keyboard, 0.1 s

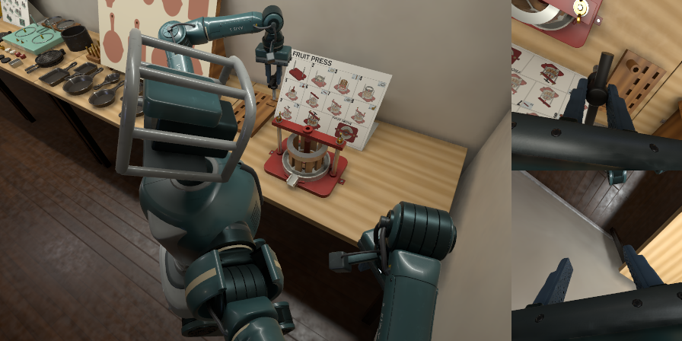R 169 540 170, 0 100 1, -29 -1 96, 69. L 16 598 909, -1 100 1, -94 -2 35, 25. Base. Camera 896, -6 77 64, 100 8 0

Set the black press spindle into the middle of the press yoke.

L> d10 s14 q2 x25
